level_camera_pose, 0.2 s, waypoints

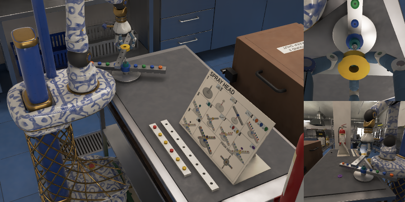R -150 1013 1783, 3 100 -1, 59 -1 80, 47, tips 0 -29 146, 24 14 145, -33 19 146. Base. Camera 1206, 0 61 79, 100 0 0
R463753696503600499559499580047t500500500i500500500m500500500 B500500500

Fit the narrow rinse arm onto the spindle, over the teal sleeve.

R462765696502600499559499580032t499514495i490495496m519486493
